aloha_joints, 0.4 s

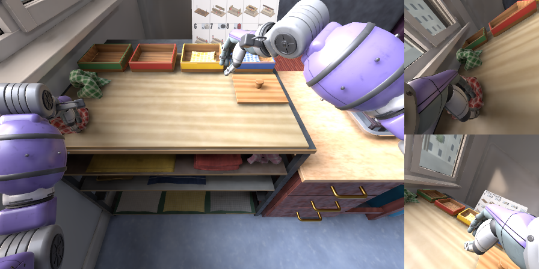R joints 101 37 -57 97 48 -57 45, 667 -67 178, 24 32 -92, 93 21 31, 20, tips 15 29 125, 21 65 125, 4 64 125, -13 65 122. L joints 57 20 11 101 2 -86 12, 579 400 29, 5 10 -99, -90 -44 -9, 25, tips 15 -27 124, 21 -67 126, 4 -67 125, -13 -67 122. Torso joints 299. Base. Head 0 50. Camera 196 0 435, 64 0 -77, 0 -100 0
[0.992, 0.348, 0.196, 1.762, 0.033, -1.506, 0.211, 0.26, 0.015, -0.027, 0.124, 0.021, -0.067, 0.126, 0.004, -0.067, 0.125, -0.013, -0.067, 0.122, 1.759, 0.649, -0.995, 1.696, 0.836, -1.002, 0.785, 0.21, 0.015, 0.029, 0.125, 0.021, 0.065, 0.125, 0.004, 0.064, 0.125, -0.013, 0.065, 0.122, 0.299, 0.000, 0.000, 0.000, 0.002, 0.872]

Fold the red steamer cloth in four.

[1.012, 0.351, 0.192, 1.728, 0.040, -1.524, 0.204, 0.27, 0.015, -0.027, 0.124, 0.021, -0.067, 0.126, 0.004, -0.067, 0.125, -0.013, -0.067, 0.122, 1.759, 0.647, -0.995, 1.693, 0.836, -1.002, 0.784, 0.21, 0.015, 0.029, 0.125, 0.021, 0.065, 0.125, 0.004, 0.064, 0.125, -0.013, 0.065, 0.122, 0.298, 0.000, 0.000, 0.000, 0.001, 0.872]
